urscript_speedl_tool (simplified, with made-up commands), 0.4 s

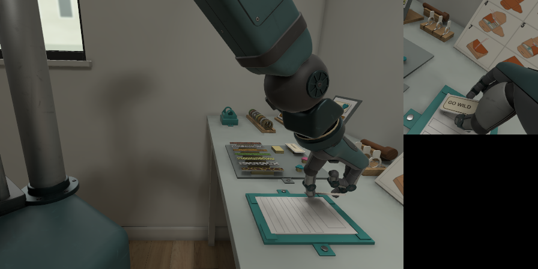R 228 211 371, -2 96 28, 100 1 2, 18, tips 15 24 124, 15 69 125, 6 43 69. Base. Camera 1107, 1 28 96, 100 -2 0

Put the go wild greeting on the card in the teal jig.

speedl(in_tool([-0.034, -0.001, 0.035, -0.01, -0.03, 0.01]), a=5)
rq_move(247)
set_thumb([0.000, 0.000, 0.000])
set_index([0.000, 0.000, 0.000])
set_middle([0.000, 0.000, 0.000])
set_base([0.000, 0.000, 0.000])
